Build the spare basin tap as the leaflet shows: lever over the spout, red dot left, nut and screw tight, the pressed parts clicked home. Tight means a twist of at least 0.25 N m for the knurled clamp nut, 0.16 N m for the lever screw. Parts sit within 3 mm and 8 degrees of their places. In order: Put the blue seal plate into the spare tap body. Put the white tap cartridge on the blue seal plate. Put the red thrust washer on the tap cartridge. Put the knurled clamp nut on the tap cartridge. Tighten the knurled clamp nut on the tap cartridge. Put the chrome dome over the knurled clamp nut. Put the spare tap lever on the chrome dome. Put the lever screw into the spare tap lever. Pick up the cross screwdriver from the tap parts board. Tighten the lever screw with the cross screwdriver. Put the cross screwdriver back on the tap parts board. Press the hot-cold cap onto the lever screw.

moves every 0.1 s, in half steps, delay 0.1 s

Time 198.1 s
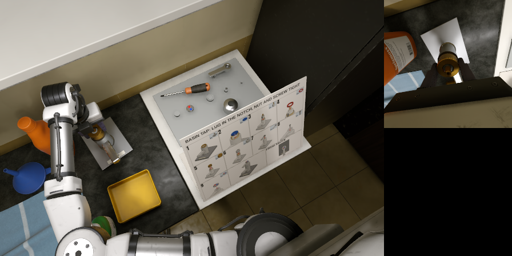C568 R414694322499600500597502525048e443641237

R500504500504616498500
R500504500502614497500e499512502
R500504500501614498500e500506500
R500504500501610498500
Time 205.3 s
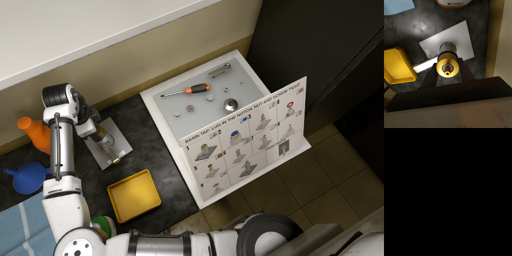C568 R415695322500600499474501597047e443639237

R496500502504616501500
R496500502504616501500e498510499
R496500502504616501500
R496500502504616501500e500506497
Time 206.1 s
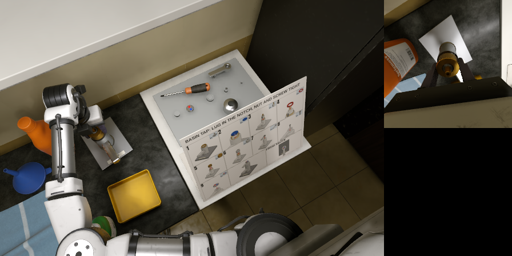C568 R414695321499600499599502510047e443642237

R499500504505616496500
R499500504505616496500e499508502
R500500503505616496500
R500500503502616497500e500510500
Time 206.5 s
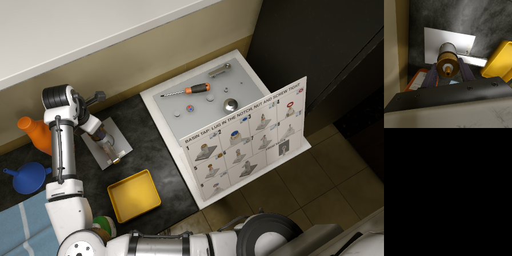C568 R414695321499600500572501431047e443644236

R500500503502616497500
R502500501504616498500e499508502
R502500501504616498500
R502500501503616500500e500504500
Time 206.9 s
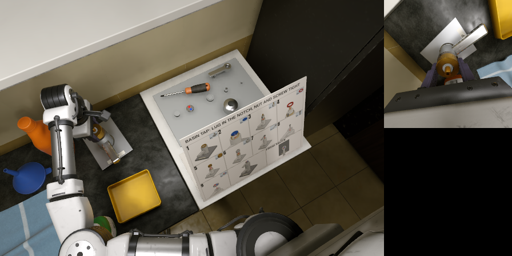C568 R414695322500600499494499400047e443645237

R502500501504616501500
R503500500506616499500e500502493
R503500500506612499500
R501500498504576498500
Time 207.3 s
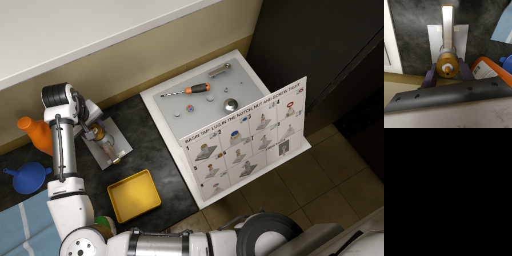C568 R414695322499600498421498439047e443646238

R501500498504532498500
hold
hold
R500500500500500500500
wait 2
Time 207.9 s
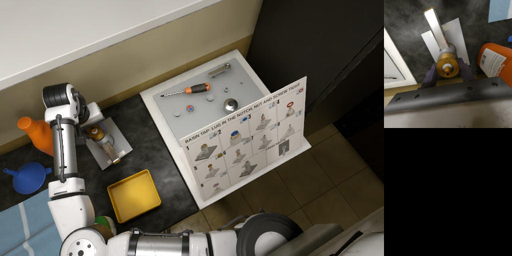C568 R414695322499600499413498451047e443646238

hold
R500500500500500500510
hold
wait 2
R500500500500498500500
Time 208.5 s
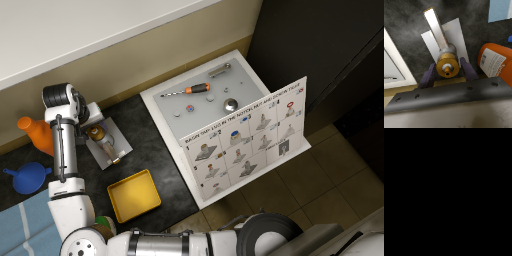C568 R414695322499600499413498451057e443646238

R501500498502468497500
R501500498502424497500e500502493
R500500497498394499500
R500500500497386498500e500498500
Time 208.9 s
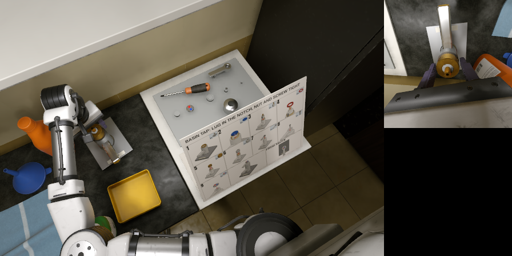C568 R414695322500600500445500416057e443647237

R500500500498384499500
R500500500497384500500e500494500
R500500500497384500500
R500498500498384499500e500490500
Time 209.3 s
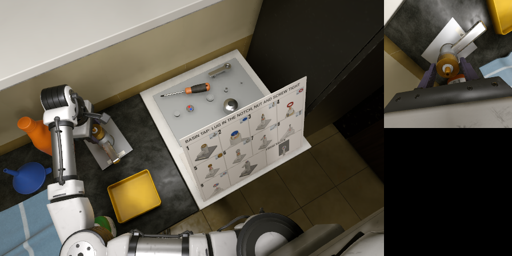C568 R414695322500600500528500404057e443646237

R500500500498384499500
R498500499497384500500
R500500500496384499500e501498498
R500500500498384499500e500490500
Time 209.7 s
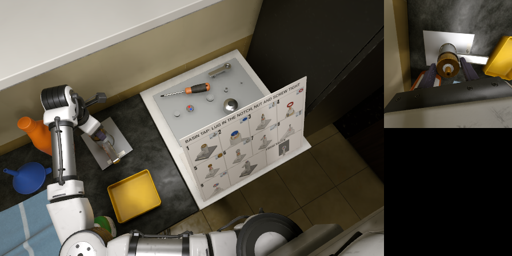C568 R414695322500600500591500460057e443645236

R500500500498386499500
R500500500498386499500e500496500
R499500502497384498500
R500500500496384499500e502490501
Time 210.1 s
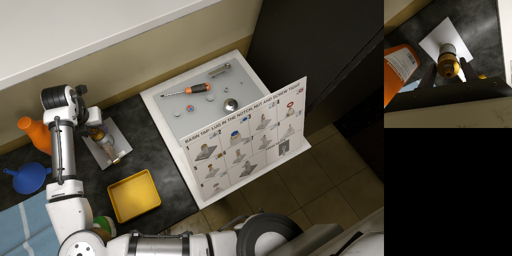C568 R414695322500600500590500543057e443644236

R500500500497384500500
R500500500497384500500e501492498
R500500500498384499500
R502500501498384499500e501492498
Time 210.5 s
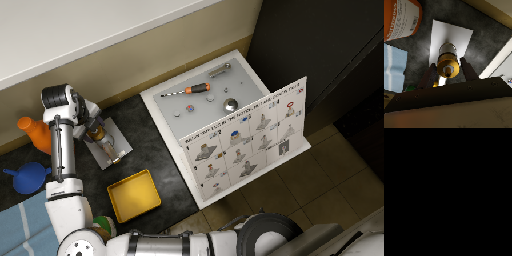C568 R414695322499600500526500597057e443643237

R500500500498386499500
R500498500497386500500e500492503
R500500500498384499500
R502500501498384499500e500490503
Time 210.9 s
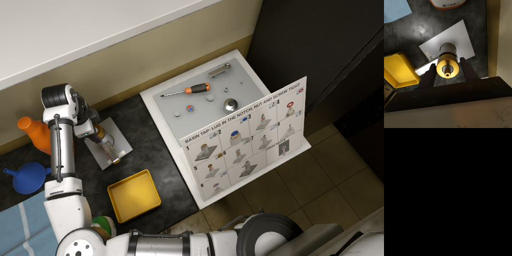C568 R414695322500600500443500582057e443641237

R500500500498384499500
R500500500497386500460e502486501
R500500500498414499460
R500500500500460500460
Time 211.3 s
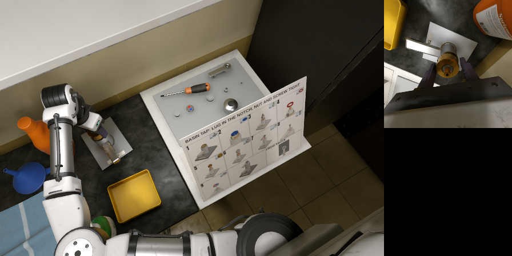C568 R414695322500600500402500518056e443639237

R500500500
R500500500500500500490
R500500500500530500490
R500500500501578498490e500504500
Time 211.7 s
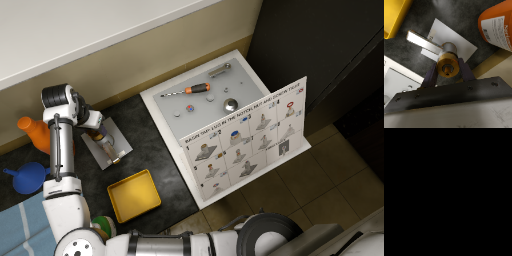C568 R414695322499600500403500522048e443639237

R498500499501608498500
R498500499503614500500
R498500499503614500500e500508497
R497500500502616501500
